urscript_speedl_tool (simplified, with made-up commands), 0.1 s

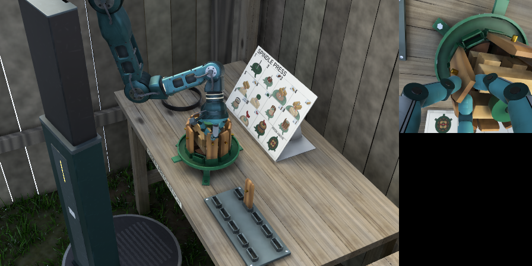R 54 1113 1380, -3 98 17, -13 -18 98, 17, tips 0 -15 153, 16 9 154, -15 9 154. Base. Camera 1302, 0 63 78, 100 -1 0

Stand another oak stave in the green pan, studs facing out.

speedl(in_tool([0.000, 0.000, 0.000, 0.00, 0.00, 0.00]), a=5)
rq_move(251)
set_thumb([0.000, -0.092, 0.032])
set_index([0.000, 0.000, 0.000])
set_middle([0.000, 0.000, 0.000])
set_base([0.000, 0.000, 0.00])
